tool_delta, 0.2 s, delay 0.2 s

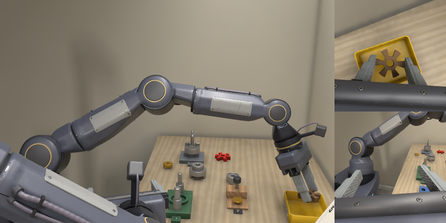R -83 356 669, -22 12 97, 97 -2 23, 110. L 364 489 912, 39 89 -26, -55 0 -83, 54. Base. Camera 560, 0 29 96, 100 0 0

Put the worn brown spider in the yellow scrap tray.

R500500500 L481499538500500500494 B500500500
